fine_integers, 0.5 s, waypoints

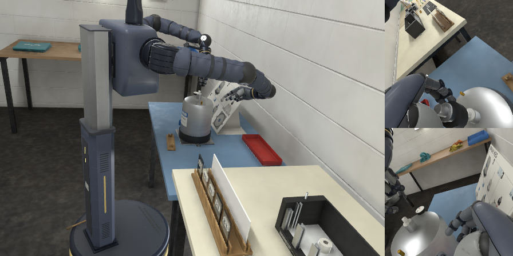R 552 -81 993, -73 46 -50, 54 84 0, 16, tips 15 25 124, 16 68 126, 6 44 74, -10 40 66, -21 39 60. L 468 44 1049, 1 0 -100, 42 91 0, 34, tips 15 -22 124, 24 -71 125, 6 -71 125, -10 -42 56, -22 -42 51. Base. Camera -510 -1206 1502, 55 72 -42, 82 -56 10
55201,-8108,99279,-5913,-20324,-3399,1584,1507,2518,12401,1560,6819,12556,607,4384,7416,-960,4025,6589,-2138,3897,5977,46816,4381,104882,6709,30633,23,3409,1509,-2154,12414,2439,-7074,12523,649,-7054,12508,-1039,-4247,5606,-2210,-4216,5068,0,0,0

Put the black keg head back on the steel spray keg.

55242,-8068,99239,-5927,-20327,-3391,1527,1518,2509,12404,1568,6705,12545,602,4398,7442,-960,4025,6602,-2124,3901,5913,45751,3860,103325,6715,30669,-55,1962,1719,-4463,11808,2278,-5899,12224,595,-5974,12088,-1059,-4267,5594,-2172,-4216,5054,5,0,1
